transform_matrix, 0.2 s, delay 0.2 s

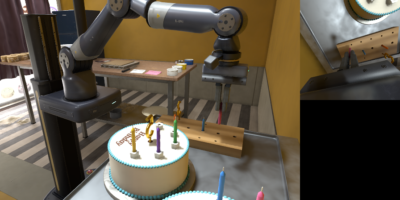R 695 -22 152, -1 -1 -100, -99 -12 1, 7. Base. Camera 825 -585 378, -52 78 -35, 84 54 -2
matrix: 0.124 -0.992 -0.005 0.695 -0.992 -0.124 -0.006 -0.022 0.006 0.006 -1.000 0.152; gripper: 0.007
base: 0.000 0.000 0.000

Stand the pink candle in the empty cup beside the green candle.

matrix: 0.124 -0.992 -0.010 0.650 -0.992 -0.124 -0.005 -0.099 0.004 0.010 -1.000 0.181; gripper: 0.004
